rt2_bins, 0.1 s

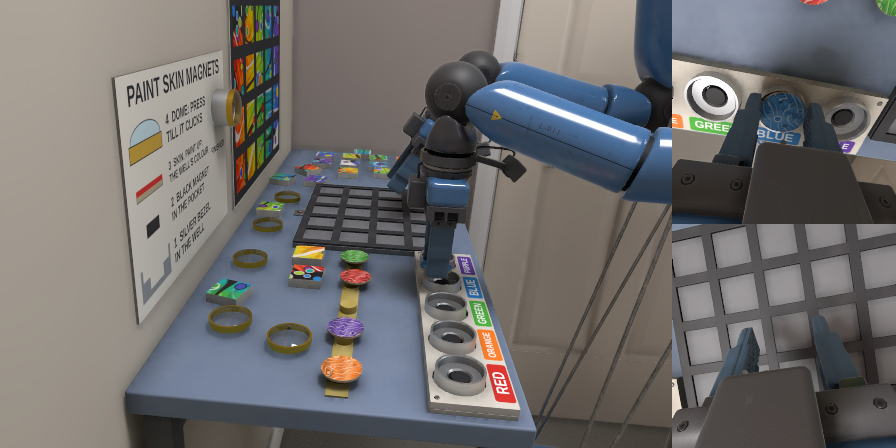R 436 -228 74, 52 -5 -85, -10 -100 0, 53. L 412 45 44, 1 0 -100, -10 -100 0, 42. Base. Camera 568 732 362, -3 -93 -36, -100 1 4

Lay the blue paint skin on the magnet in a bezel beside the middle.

0 128 128 128 128 128 128 112 126 129 127 128 128 128 147 128 128 128
